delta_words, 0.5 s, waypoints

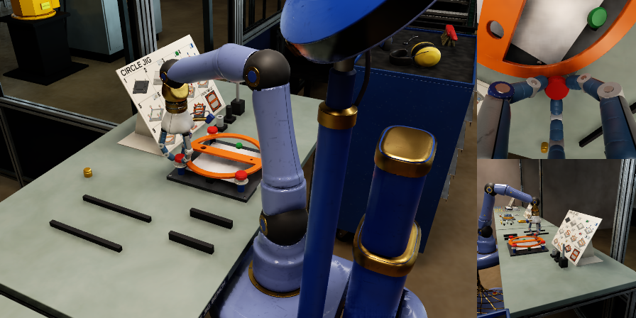R -166 673 1096, 0 100 0, -38 0 -92, 28, tips 0 -21 146, 19 11 146, -19 11 146. Base. Camera 747, 0 53 85, 100 0 0

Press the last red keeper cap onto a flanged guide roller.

R down 6 cw 1 close 16t500517492i479488488m522488488 B500500500
